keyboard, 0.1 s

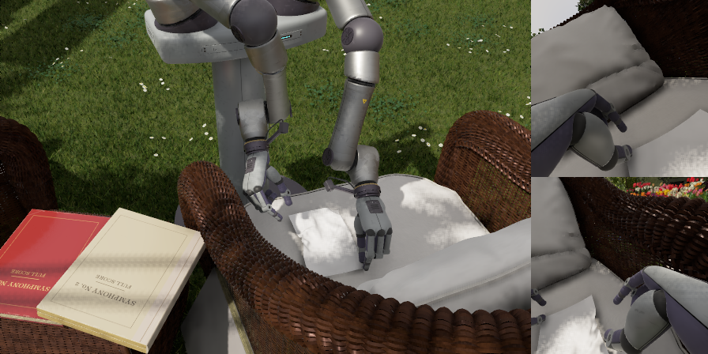R 31 821 906, 56 78 -27, -52 8 -85, 21, tips 16 21 137, 25 80 139, 5 36 98, -11 30 88. L 231 887 791, -5 92 -40, -22 38 90, 5, tips 17 -32 137, 24 -70 138, 5 -37 99, -11 -31 88. Camera 1307, -1 62 78, 100 1 0

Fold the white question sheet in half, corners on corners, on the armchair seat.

L> f5
